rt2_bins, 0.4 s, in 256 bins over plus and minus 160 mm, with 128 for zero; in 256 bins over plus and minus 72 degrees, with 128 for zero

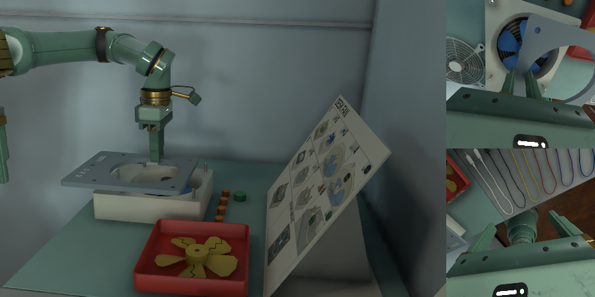R 440 -87 1014, 0 0 -100, 0 -100 0, 110. L 412 396 901, 0 -1 -100, 25 -97 1, 21. Base. Camera 861 -351 1205, -34 89 -31, 93 37 3

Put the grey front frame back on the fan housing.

0 128 128 128 128 128 128 0 135 169 131 128 128 128 255 128 128 128
